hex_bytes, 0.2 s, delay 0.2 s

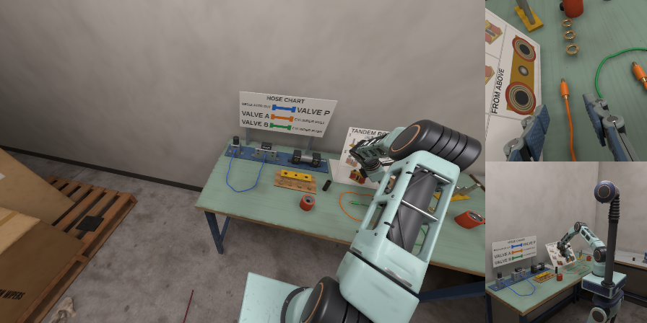R 675 624 458, 70 71 -12, -17 0 -99, 50. Base. Head 14 45. Camera 717, 0 70 71, 100 0 0

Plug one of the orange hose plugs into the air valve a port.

88A7E98F97DD801820BBD800800800800800
